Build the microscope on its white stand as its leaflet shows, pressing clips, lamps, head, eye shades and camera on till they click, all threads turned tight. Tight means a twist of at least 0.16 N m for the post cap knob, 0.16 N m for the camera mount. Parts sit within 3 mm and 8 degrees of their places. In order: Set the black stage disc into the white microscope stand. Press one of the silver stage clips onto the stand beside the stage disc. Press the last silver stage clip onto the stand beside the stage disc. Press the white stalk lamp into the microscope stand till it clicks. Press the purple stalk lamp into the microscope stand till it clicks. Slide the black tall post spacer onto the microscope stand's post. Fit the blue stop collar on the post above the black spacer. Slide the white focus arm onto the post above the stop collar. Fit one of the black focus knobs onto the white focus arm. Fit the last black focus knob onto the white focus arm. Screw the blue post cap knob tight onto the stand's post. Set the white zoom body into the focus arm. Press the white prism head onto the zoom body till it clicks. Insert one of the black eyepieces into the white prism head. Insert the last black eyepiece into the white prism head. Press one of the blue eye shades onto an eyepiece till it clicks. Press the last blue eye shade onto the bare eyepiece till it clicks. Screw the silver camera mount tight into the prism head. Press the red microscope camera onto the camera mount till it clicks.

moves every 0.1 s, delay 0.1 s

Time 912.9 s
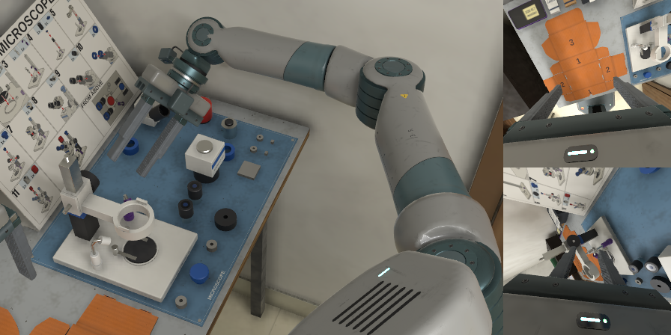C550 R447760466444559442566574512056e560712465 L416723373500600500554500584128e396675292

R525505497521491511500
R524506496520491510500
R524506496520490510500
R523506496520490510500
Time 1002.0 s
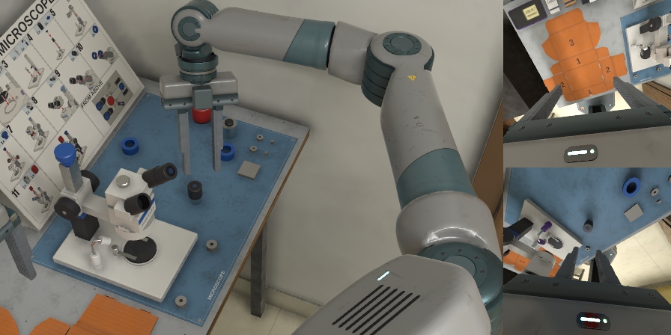C550 R477766469503589454598506519043e552703466 L415723373500600500554500584128e396676293

R493522506497504494500
R497512502
R499506500
hold
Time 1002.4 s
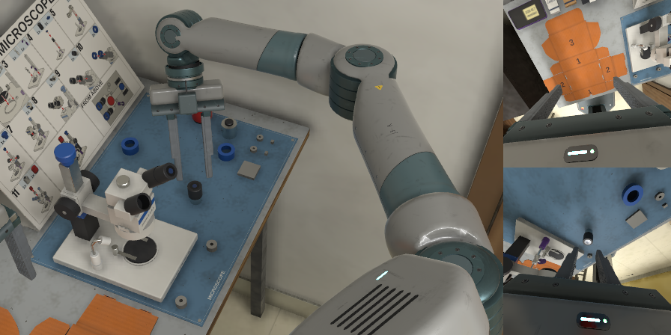C550 R474774471507586450599500514043e545706465 L416723373500600500554500584128e396676293

hold
hold
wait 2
R500503498
R500508498
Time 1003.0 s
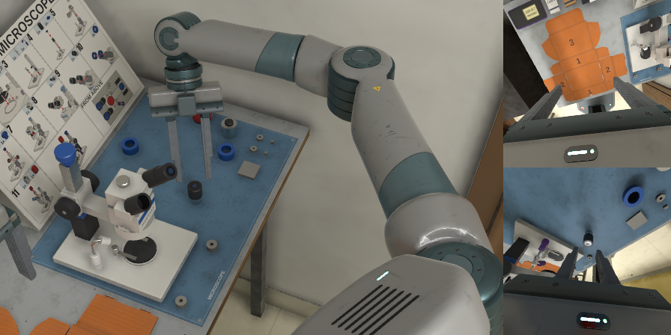C550 R474774471507587450599500514043e545706465 L416723373500600500554500584128e396676293

R500517498
R500523499
R500523499
R501519498
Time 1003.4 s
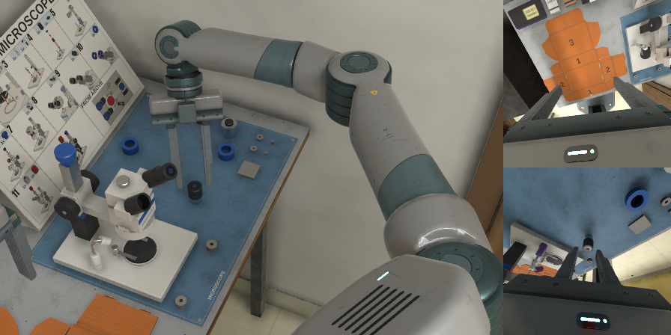C550 R474781471507586450599500514043e543710464 L416723373500600500554500584128e396676293

hold
hold
R500500499
R500499499500501500460
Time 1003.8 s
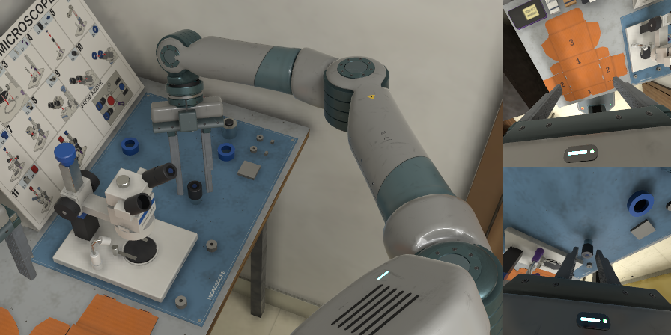C550 R474784471507586450599500514043e543711464 L416723373500600500554500584128e396676293

R500499499500501500460
R500499498500500500460
hold
hold
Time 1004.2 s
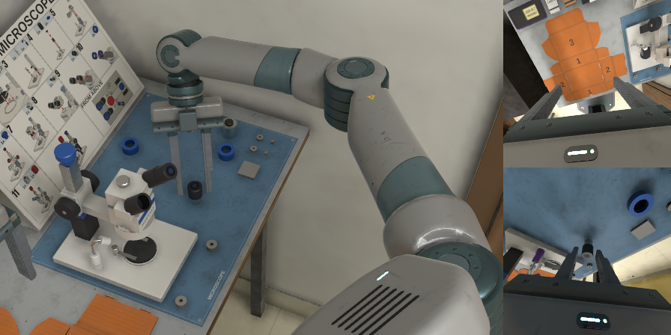C550 R474784471507586450599500513032e543711464 L416723373500600500554500584128e396676293

R501499499501500500468
hold
hold
hold
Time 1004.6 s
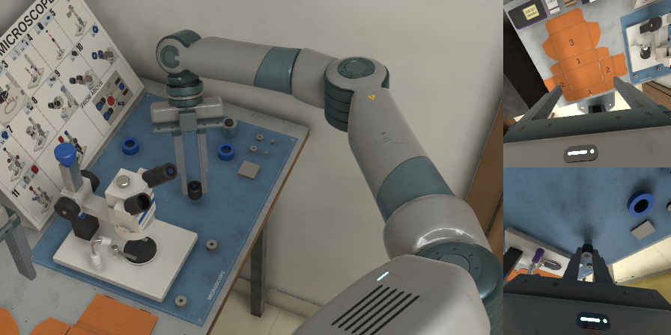C550 R474784471507587451599500513026e543711464 L416723373500600500554500584128e396676293

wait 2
R500493498e496495500
R501486497e500491501
R505474491502498503500
R511465484504496506500
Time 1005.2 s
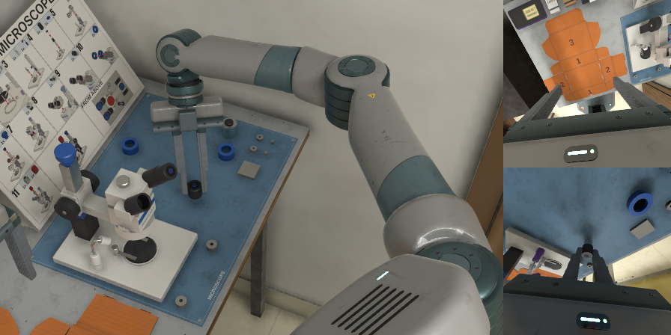C550 R474782471507587451599500513026e545709464 L416723373500600500554500584128e396676293

R517458474507492510500
R520455466509490513500
R520454460510489515500
R519454457511488515500
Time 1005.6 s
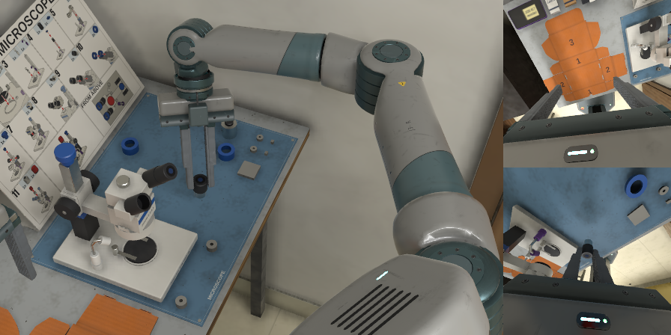C550 R479769463501591459597509522026e563702466 L416723373500600500554500584128e396676293

R516454455511488515500
R513453454511488515500
R508453453511488515500
R504452453510487516500
